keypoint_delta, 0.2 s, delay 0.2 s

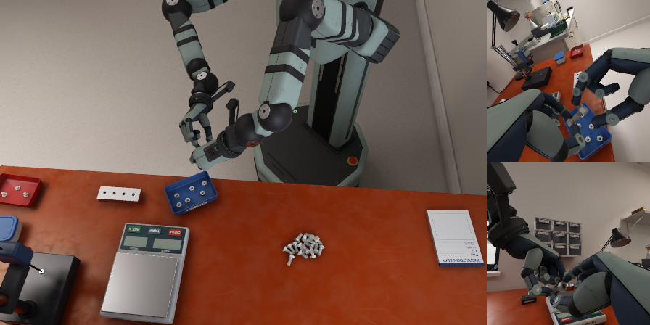R -153 825 553, 34 36 -87, -67 -57 -49, 12, tips 13 22 104, 13 57 105, 5 36 62, -8 34 55. L -146 845 523, -13 93 34, 92 -2 39, 3, tips 16 -28 90, 16 -48 91, 5 -38 53, -9 -36 47. Camera 1006, -5 86 51, 100 6 0

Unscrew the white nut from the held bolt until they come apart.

R500500499505485496496518506t500500500i500499500m500500500r500500499 L500500500496500498504500501t501493497i501506497m500500500r500501500
